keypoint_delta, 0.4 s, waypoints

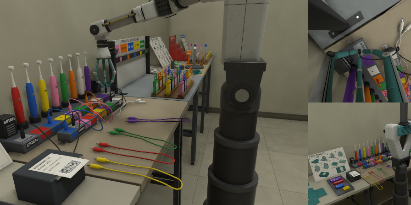R -269 310 1270, 0 100 0, 22 0 -97, 22, tips 0 -17 199, 15 9 200, -15 9 200. Base. Camera 391, 0 31 95, 100 1 0

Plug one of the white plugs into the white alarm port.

R510419488485497508495500502t500500500i500500500m500499500 B500500500
